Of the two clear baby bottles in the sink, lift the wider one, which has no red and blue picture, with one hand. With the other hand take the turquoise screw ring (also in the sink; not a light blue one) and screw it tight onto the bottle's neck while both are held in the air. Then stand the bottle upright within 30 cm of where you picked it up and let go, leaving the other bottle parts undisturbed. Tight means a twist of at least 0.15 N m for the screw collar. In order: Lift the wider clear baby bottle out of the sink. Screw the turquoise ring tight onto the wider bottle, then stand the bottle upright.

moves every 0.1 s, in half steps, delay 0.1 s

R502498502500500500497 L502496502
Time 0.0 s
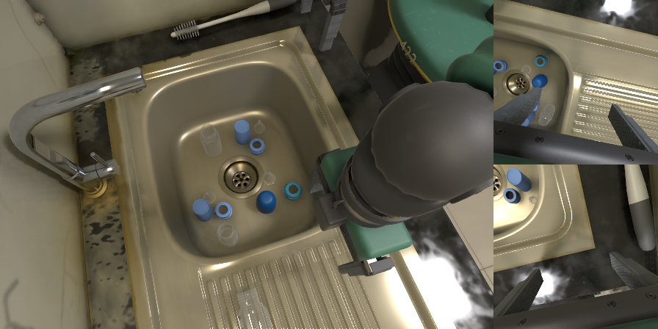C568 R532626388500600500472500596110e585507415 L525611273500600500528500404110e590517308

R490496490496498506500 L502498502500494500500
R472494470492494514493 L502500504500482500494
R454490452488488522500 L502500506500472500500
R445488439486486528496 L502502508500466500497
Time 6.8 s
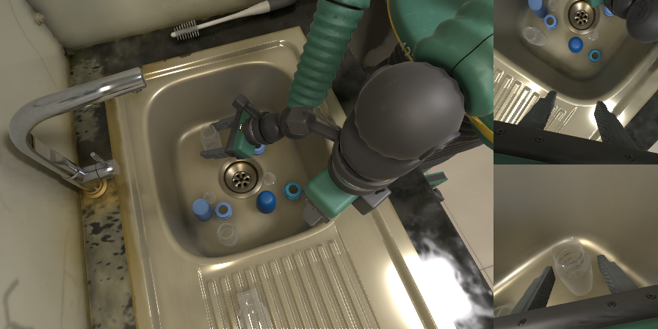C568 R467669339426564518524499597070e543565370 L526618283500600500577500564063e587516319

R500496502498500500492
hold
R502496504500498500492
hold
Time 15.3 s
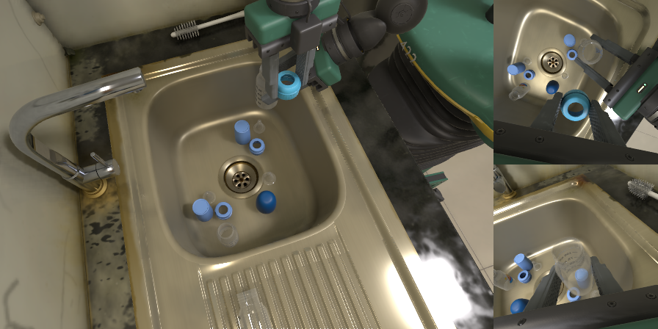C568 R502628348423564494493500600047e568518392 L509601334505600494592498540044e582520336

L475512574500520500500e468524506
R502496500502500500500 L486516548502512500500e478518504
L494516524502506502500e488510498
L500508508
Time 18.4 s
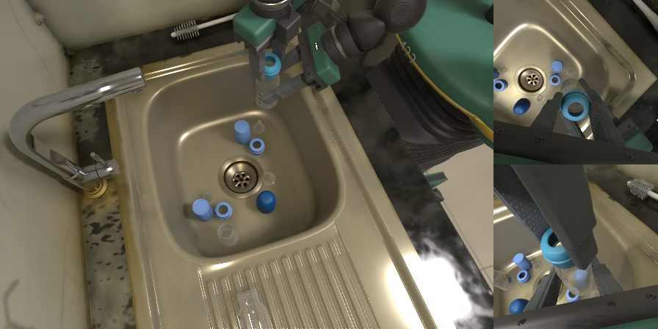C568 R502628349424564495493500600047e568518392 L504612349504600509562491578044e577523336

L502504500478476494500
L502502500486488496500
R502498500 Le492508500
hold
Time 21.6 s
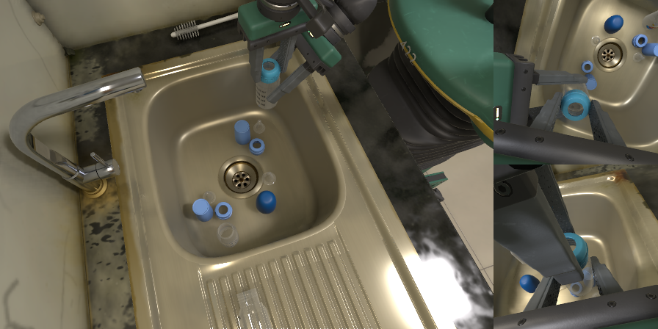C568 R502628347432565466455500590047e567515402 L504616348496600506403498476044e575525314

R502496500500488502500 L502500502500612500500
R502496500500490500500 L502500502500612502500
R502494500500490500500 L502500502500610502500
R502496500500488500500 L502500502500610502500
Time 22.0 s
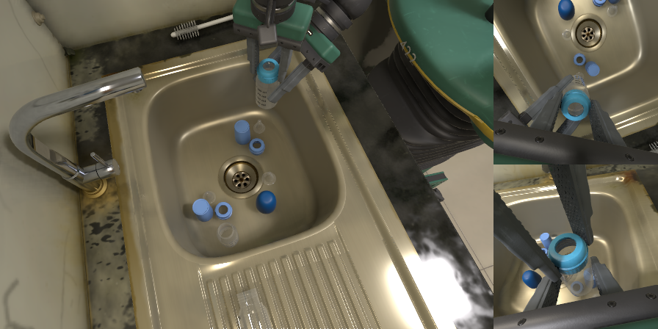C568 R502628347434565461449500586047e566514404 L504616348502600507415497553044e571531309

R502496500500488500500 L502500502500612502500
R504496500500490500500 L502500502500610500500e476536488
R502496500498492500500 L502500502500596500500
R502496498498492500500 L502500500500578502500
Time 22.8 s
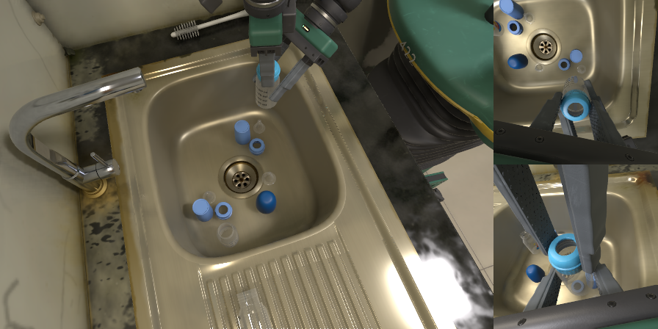C568 R502628347438565455441500581047e565514407 L504616349507600502505497600045e566539307

hold
hold
hold
L504500500500504500510
L504500500500504500509
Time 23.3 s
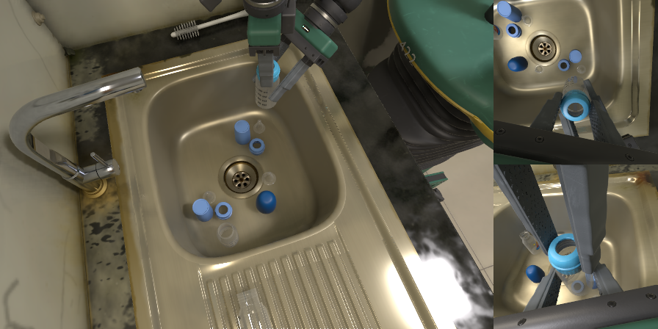C568 R502628347438564455441500581047e565514407 L504616349506600502506497600045e566539307

hold
hold
L504484498500500500503
L504460494
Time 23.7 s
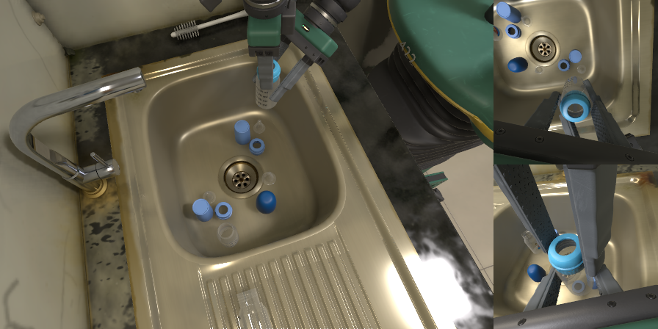C568 R502628347439564454440500580047e565514408 L504615348507600502507497600056e566538306

R492500496 L508444478498492500500
R476504490500504500500 L518444452498482500500
R452510480500506500500 L529456428498472500500
R428516469500510500500 L537472408498466498500e550470452
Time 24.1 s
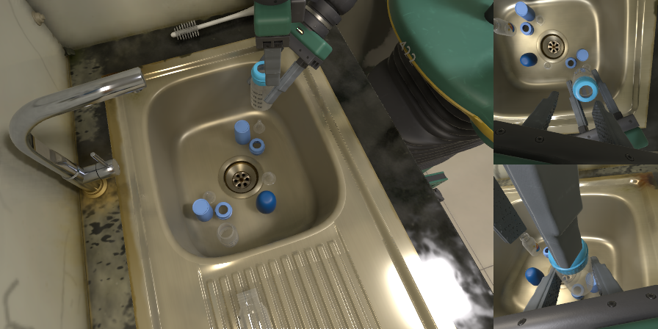C568 R497629345438564455441500581047e561517406 L507605340506600502496498600057e573532303

R410518463500512500500 L541480400498464498500e554472453
R402520461500514500500 L541484402498464498500e556474459
R402522461500512500500 L537484418498468498500
R406524463498512502500 L529488442498476498500
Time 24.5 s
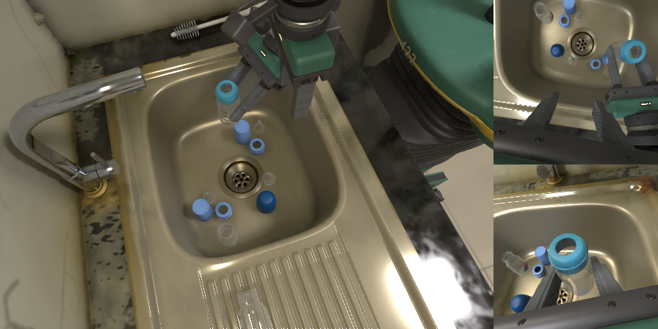C568 R477634337435565461449500586047e552526397 L515602320506600502471499596057e585526294

R420536469498512502500 L516492468498486498500
R438552477 L508496488
R458570486500506502500
R474586492
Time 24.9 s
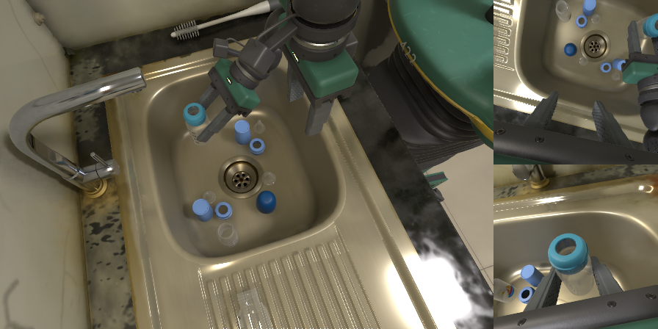C568 R463645331432565465454500589047e543539389 L517601316507600502465500594057e588525293

R486592496
R490588498500502500500
R494574500
R498554500
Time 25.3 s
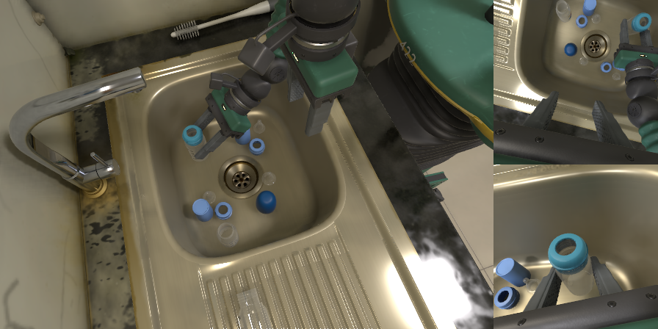C568 R460664330431564466455500589047e536554385 L517601316507600502465500594057e587525293

R500536502
R502520502
R502508502
hold
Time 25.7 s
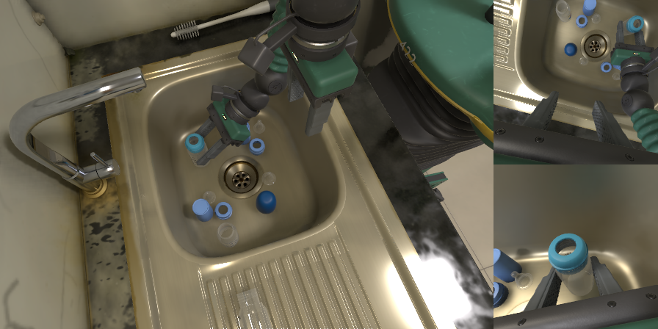C568 R460669330431564466455500589047e534559384 L517601316507600502465500594057e587525293

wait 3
L500496504
hold
L500498502
hold
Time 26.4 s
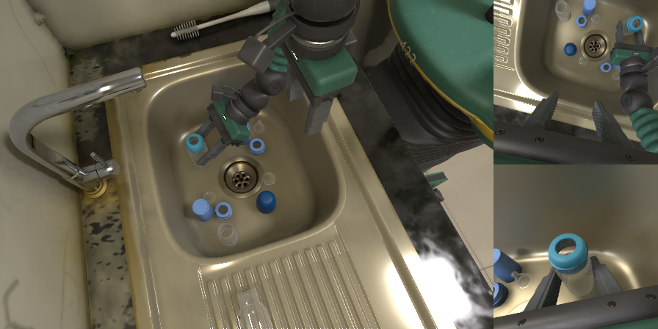C568 R460669330431564466455500589047e534559384 L517601316507600502465500594057e587525294

hold
hold
R502498502500500500523
hold
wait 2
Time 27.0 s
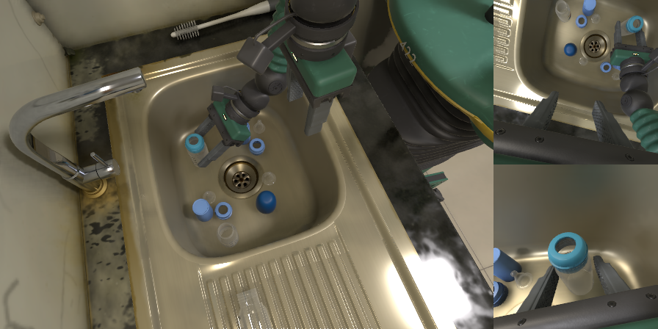C568 R460670330432564466455500589070e534559384 L516602316507600502465500594057e587525294

R508486504500500500503
R520466510
R532442516
R538426520
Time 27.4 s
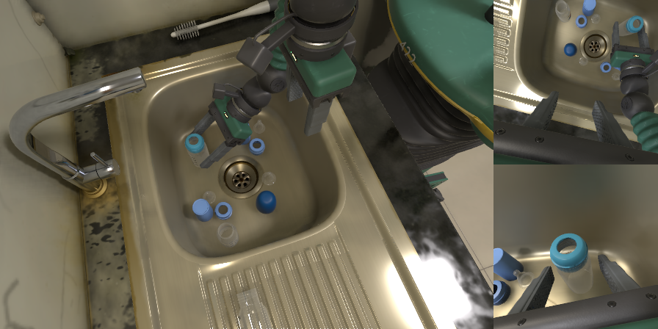C568 R462665331432565466455500589073e536552386 L516602316507600502465500594057e587525294

R536412518
R528402516
R522398512500500500503
R518398510
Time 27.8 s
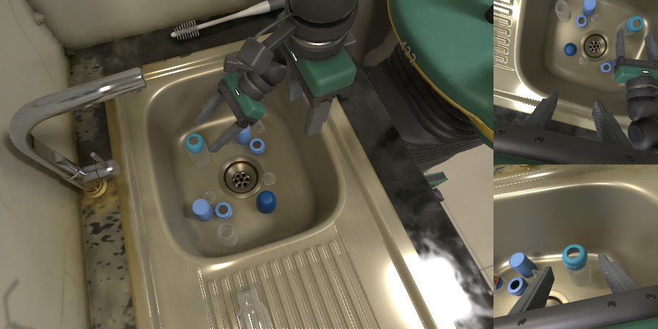C568 R469647335432564466455500589073e545535390 L516601316507600502465500594057e587525294

R516412508
R512436506
R506462504
R502482502
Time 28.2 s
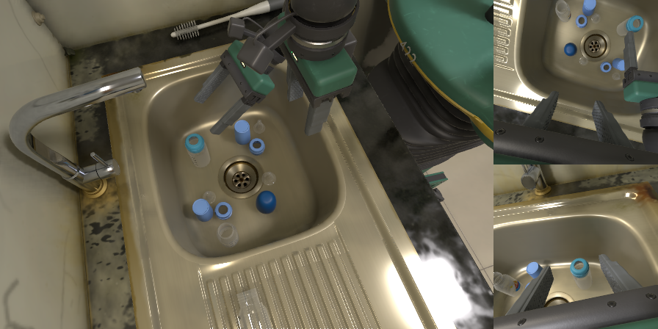C568 R472632336431564466455500589076e554526393 L517601316507600502465500594057e587525294

hold
R500496502
hold
hold
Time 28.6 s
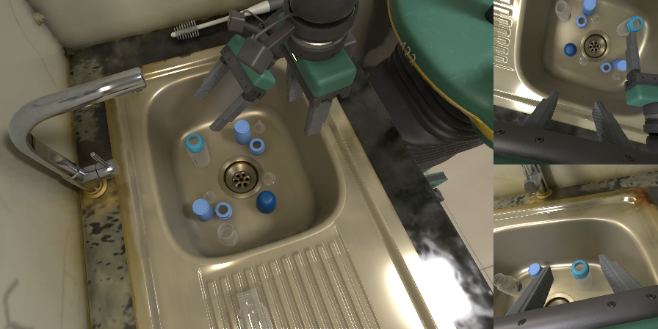C568 R472631336432564466455500589076e555526393 L516601316507600502465500594057e587525294

hold
hold
hold
hold
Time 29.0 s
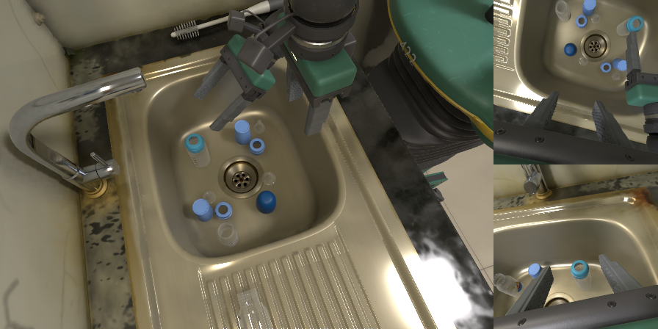C568 R472631336432564466455500589076e555526393 L516601316507600502465500594057e587525294

hold
hold
hold
hold
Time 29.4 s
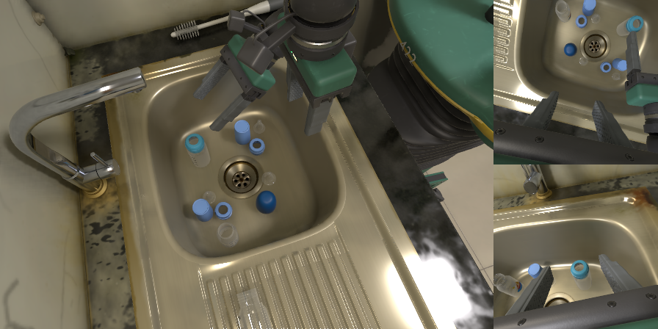C568 R472631336432564466455500589076e555526393 L516601316507600502465500594057e587525294

done
